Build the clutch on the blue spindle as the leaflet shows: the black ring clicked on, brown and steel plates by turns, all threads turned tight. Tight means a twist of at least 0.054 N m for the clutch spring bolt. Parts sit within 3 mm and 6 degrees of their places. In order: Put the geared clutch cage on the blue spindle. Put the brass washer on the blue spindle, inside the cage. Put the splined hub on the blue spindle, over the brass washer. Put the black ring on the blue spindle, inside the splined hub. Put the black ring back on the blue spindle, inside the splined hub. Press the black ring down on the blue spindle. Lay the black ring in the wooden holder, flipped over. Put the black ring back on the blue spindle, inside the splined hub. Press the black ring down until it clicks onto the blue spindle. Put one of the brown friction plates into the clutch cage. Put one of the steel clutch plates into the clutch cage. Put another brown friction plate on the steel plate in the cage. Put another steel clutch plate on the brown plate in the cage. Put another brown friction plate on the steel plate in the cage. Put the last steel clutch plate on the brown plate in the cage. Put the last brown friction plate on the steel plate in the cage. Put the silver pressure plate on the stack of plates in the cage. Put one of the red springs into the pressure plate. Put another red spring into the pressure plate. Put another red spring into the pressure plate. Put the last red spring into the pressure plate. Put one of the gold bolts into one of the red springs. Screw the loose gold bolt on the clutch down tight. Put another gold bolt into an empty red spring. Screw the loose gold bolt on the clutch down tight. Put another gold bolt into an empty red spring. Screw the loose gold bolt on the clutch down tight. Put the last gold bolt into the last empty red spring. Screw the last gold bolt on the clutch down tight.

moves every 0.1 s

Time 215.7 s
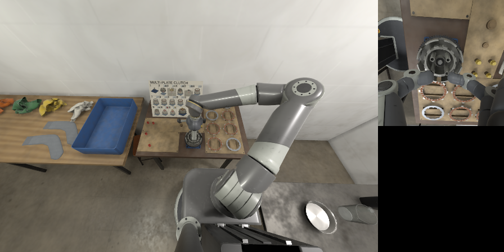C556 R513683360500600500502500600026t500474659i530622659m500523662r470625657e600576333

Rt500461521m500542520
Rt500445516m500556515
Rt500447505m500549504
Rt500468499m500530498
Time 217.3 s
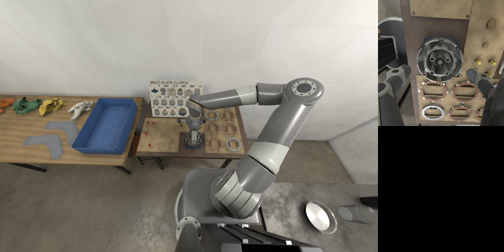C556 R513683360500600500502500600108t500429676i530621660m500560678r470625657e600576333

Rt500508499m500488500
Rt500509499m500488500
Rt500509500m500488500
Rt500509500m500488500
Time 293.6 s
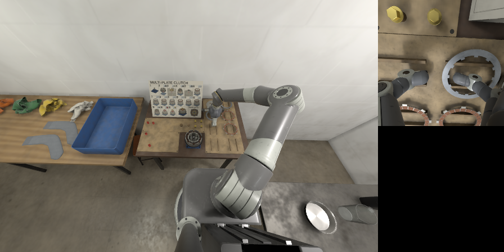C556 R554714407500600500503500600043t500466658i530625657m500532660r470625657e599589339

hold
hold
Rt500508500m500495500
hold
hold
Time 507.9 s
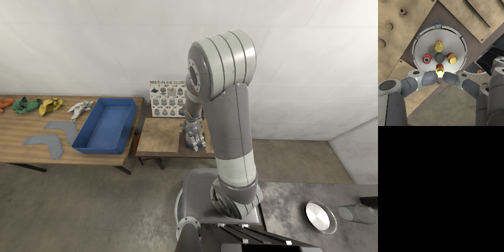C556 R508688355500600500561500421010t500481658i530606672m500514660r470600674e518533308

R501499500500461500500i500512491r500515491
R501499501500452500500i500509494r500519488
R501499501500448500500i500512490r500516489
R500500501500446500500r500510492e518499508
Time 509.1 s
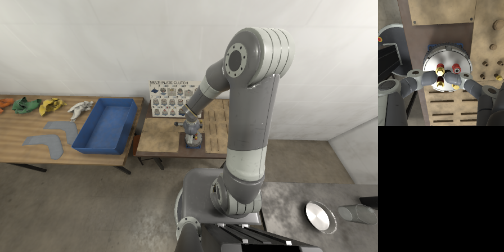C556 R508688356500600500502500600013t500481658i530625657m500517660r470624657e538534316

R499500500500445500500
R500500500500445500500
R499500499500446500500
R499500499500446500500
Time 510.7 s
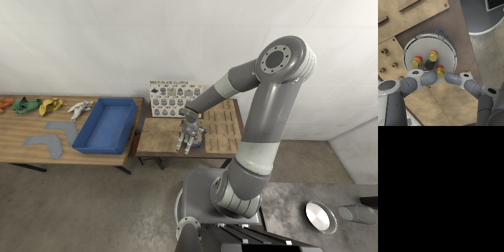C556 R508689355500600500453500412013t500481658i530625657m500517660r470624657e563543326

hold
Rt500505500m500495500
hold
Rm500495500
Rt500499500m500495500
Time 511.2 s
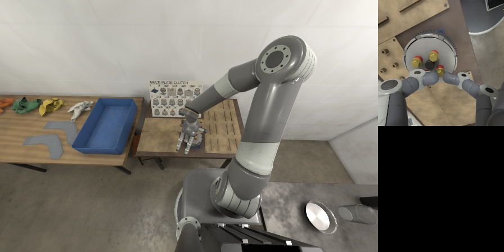C556 R508689355500600500452500412005t500484658i530625657m500512660r470624657e562543326

Rm500495500
R500500499t500502499i500499501m500497498r500499501
Rt500505497i500496504m500494495r500494505
Rt500508495i500492507m500491493r500493506
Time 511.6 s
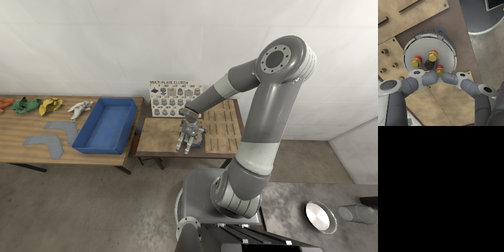C556 R508689355500600500452500412005t500483658i530624658m500511661r470623658e562543326

R500500500500504500500t500507496i500491507r500492506
R500499500500514500500t500508496i500492507m500489494r500492506
R500499500500525500500i500492506r500492506
R500500500500537500500i500492505r500492505
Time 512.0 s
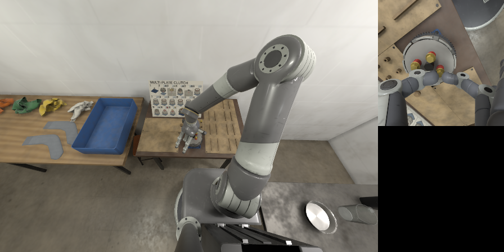C556 R508689355500600500435500424004t500484658i530614666m500511661r470613666e561542325

R500500500500546500500i500492505r500492505
R500500500500550500500i500493504r500492505
R500500501500553500500i500492504r500492505
R500500501500554500500i500493504r500492504e488495496
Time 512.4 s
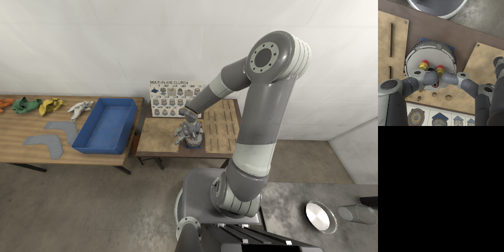C556 R508689355500600500401500490004t500484658i530604672m500512661r470603672e553539323

R500500501500553500500i500493503r500493504
R501500501500554501500i500494503r500494503
R501500501500555500500
R501500500500556500500
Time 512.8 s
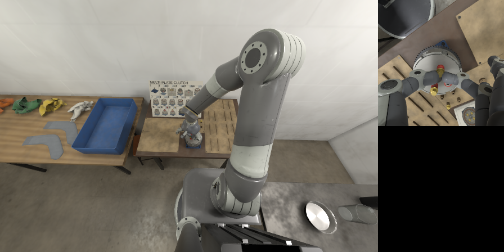C556 R508689356500600500426500567004t500484658i530596676m500512661r470596676e547537320

R501500500500556500500
R501500500500555500500
R501500500500555500500
R502500500500556500500
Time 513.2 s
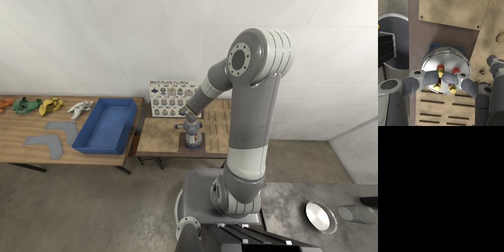C556 R508689356500600500503500600004t500484658i530595676m500512661r470595676e539535317

R502500499500556500500
R501500499500555500500
R501500499500554499500
R501500499500552499500e486499494
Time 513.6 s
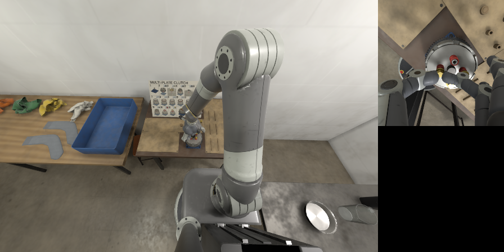C556 R509689356500600500578500563004t500484658i530595676m500512661r470595676e532534314

R501500499500547500500
R501500499500541500500
R501500499500534500500
R501500499500528500500
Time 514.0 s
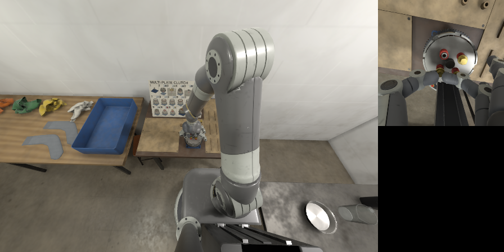C556 R509689355500600500600500503004t500484659i530595676m500512661r470595676e527533312

R501500499500523499500
R501500500500517499500
R500500500500511500500
R501500500500506500500
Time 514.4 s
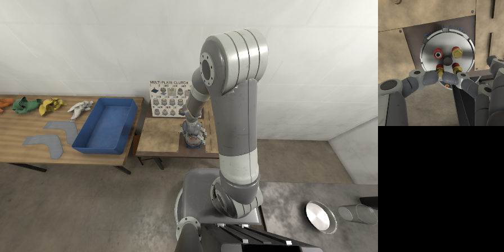C556 R509689355500600500597500475005t500483659i530595676m500512661r470595676e525533311

hold
hold
hold
Rt500506496i500499500m500492495
Rt500502499i500499500m500498499
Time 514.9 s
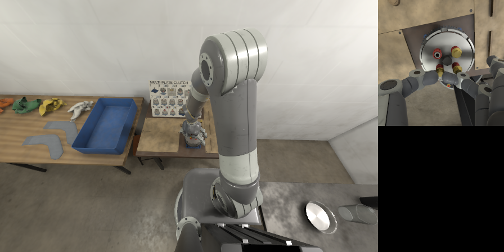C556 R509689355500600500596500474005t500483659i530595676m500512661r470595676e524533311

Rt500499500i500501500m500501500
Rt500497500i500501500m500503500
Rt500496500m500504500
Rt500496500i500501499m500505500r500502499
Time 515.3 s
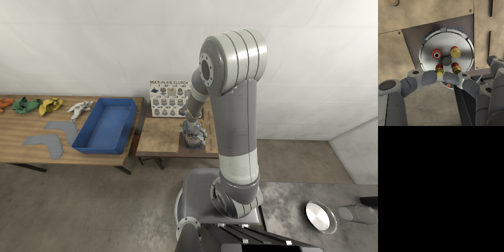C556 R509689355500600500596500474011t500480659i530596676m500515661r470595676e524533311

Rt500499499i500515492r500515492
Ri500517490r500522487
R500499500t500501499i500516490m500501499r500522486
R500494501i500514490r500514490
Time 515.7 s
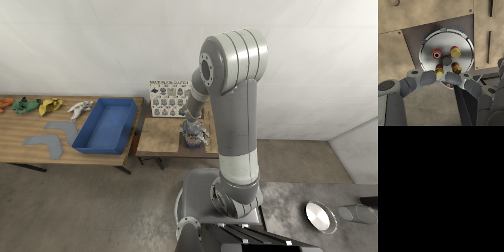C556 R509689355500600500596500474014t500480658i530613666m500517660r470618663e524533311

R501490503500499500500t500501500i500512490r500509493
R506491512500497500500t500501500i500509493
R511496524500494500500r500503497
R517499539500491500500i500503498r500503497
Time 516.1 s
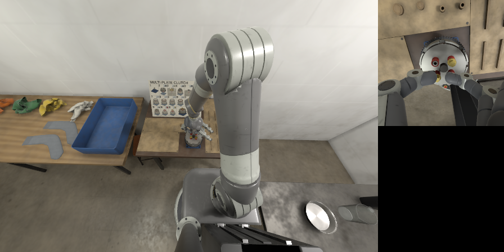C556 R512686363500600500598500480014t500480658i530624657m500517660r470622660e526533311

R523500550500489500500
R527502556500486500500r500504496e520517531
R527505557500484500500
R526514556500485500500
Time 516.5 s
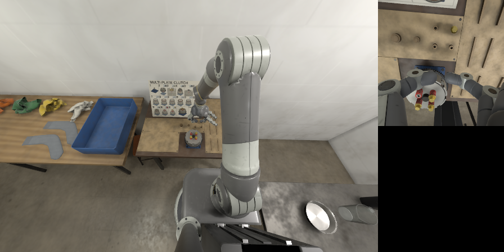C556 R524687388500600499600500502014t500481658i530625657m500517660r470622660e534540324

R523523552501488500500r500505496
R519532540501491501500
R513534527501494500500r500503497
R506527513
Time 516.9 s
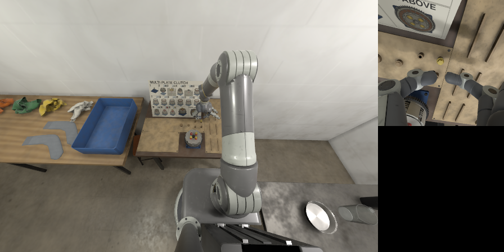C556 R531701403500600499599500515014t500481658i530625657m500517660r470625656e539555339

R501516504502499500500r500499500
R499507500
hold
Rr500501500
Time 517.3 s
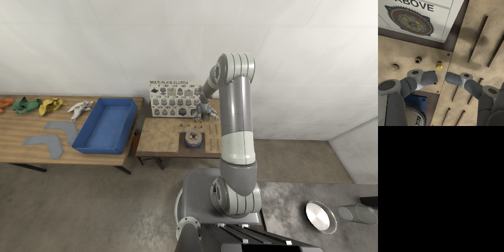C556 R531704404500600500599500515014t500481658i530625657m500517660r470624657e539558342

Rr500500501
Rr500500501
hold
R500501500500492500500
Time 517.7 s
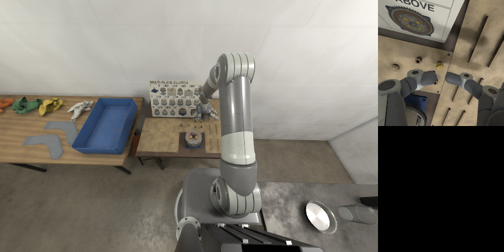C556 R531704404500600500599500517014t500481658i530625657m500517660r470624658e539558342

R500503501500480500500r500501499
R500505501500477500500
R500506501500481500500
R499507501500487500500
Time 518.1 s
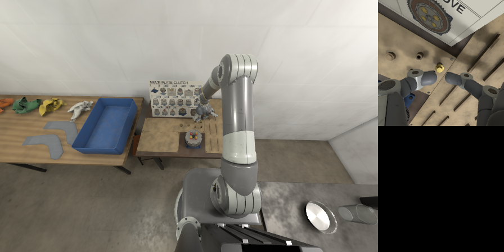C556 R531706404500600500589500546014t500481658i530625657m500517660r470623658e542559343

R500507501500493500500
R501506500
R500505500
R500504500
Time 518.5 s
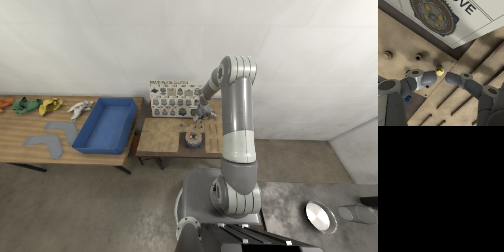C556 R531709404500600500587500550014t500481658i530625657m500517660r470623658e543561345

R500504500
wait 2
Rt500501500m500499500
Rt500505500m500495500
hold
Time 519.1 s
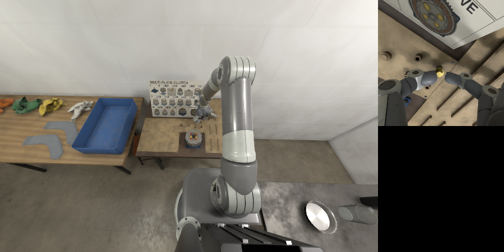C556 R531709404500600500587500549011t500482658i530625657m500516660r470623658e542562345

Rt500505500m500495500
Rt500504500m500495500
Rt500499500m500499500
Rt500501498i500499501m500497498r500500499
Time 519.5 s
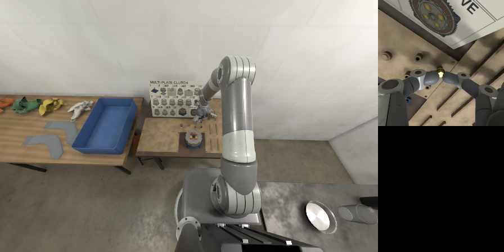C556 R531709404500600500587500549005t500485659i530625657m500512661r470623658e542562345

Rt500502497i500494505m500495496r500496503
Ri500493506m500496497r500493506
R500495500t500504498i500493506m500495497r500494505
R500488500i500492506m500495498r500496503
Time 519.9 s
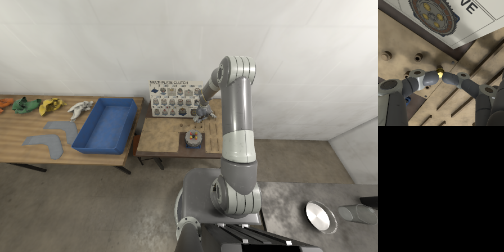C556 R531709404500600500587500549005t500484658i530619662m500512660r470615665e543562345

R498476496500495500500i500492506r500497502
R495463490500488500500e508474481
R489454480500476500500i500494504r500498501
R482452467500461500500r500496502
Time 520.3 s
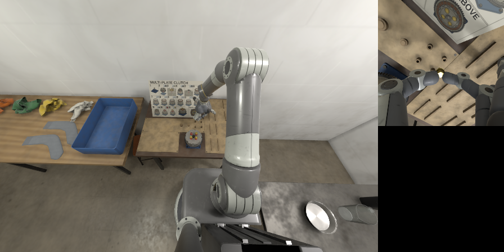C556 R529694400500600501575499566005t500484658i530610668m500512660r470611668e545551336

R475457455500451500500r500496503
R471467447499447499500i500497502r500495503
R470480445499445499500
R471492448499444500500r500499500
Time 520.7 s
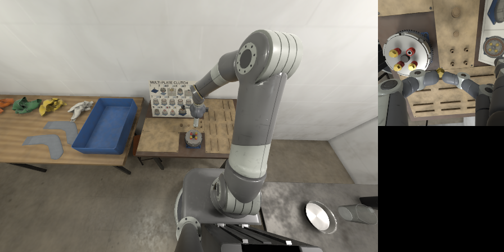C556 R517679378500600502506498600005t500484658i530606671m500512660r470605671e546536319

R477498457499444500500r500498501
R484500469499444500500r500497501
R490501483499445501500e517501501
R496501493499446501500m500494497r500496502e521506507
